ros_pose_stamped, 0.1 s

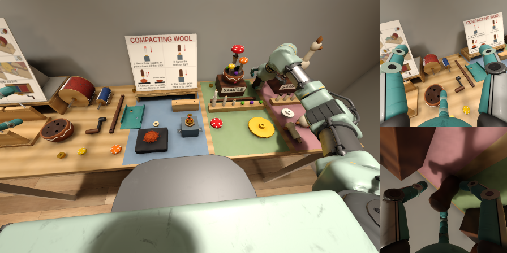R 703 -462 52, 54 -20 -82, -8 96 -28, 73, tips 0 -45 146, 38 22 147, -38 22 146. L 384 479 272, 95 -24 -20, -16 -92 35, 142, tips 0 82 147, 71 -41 147, -71 -41 147. Base. Head -5 55. Camera 96 -6 497, 57 -5 -82, -9 -100 0
right_pose: {position: {x: 0.7028, y: -0.4621, z: 0.0518}, orientation: {x: -0.077, y: 0.950, z: -0.127, w: 0.274}}
right_gripper: {position: 0.0727}
right_thumb: {thumb_x: 0.0000, thumb_y: -0.0447, thumb_z: 0.1464}
right_index: {index_x: 0.0384, index_y: 0.0221, index_z: 0.1467}
right_middle: {middle_x: -0.0380, middle_y: 0.0223, middle_z: 0.1465}
left_pose: {position: {x: 0.3841, y: 0.4789, z: 0.2716}, orientation: {x: 0.772, y: 0.047, z: 0.604, w: 0.193}}
left_gripper: {position: 0.1421}
left_thumb: {thumb_x: 0.0000, thumb_y: 0.0820, thumb_z: 0.1466}
left_index: {index_x: 0.0711, index_y: -0.0410, index_z: 0.1465}
left_middle: {middle_x: -0.0711, middle_y: -0.0410, middle_z: 0.1465}
base: {forward: 0.0000, left: 0.0000, turn_left: 0.000}
head: {pan: -0.089, tilt: 0.956}

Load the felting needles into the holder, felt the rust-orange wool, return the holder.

right_pose: {position: {x: 0.7029, y: -0.4617, z: 0.0517}, orientation: {x: -0.077, y: 0.950, z: -0.127, w: 0.274}}
right_gripper: {position: 0.0702}
right_thumb: {thumb_x: 0.0000, thumb_y: -0.0422, thumb_z: 0.1464}
right_index: {index_x: 0.0364, index_y: 0.0211, index_z: 0.1467}
right_middle: {middle_x: -0.0361, middle_y: 0.0208, middle_z: 0.1464}
left_pose: {position: {x: 0.3840, y: 0.4788, z: 0.2716}, orientation: {x: 0.772, y: 0.047, z: 0.604, w: 0.193}}
base: {forward: 0.0000, left: -0.0002, turn_left: 0.000}
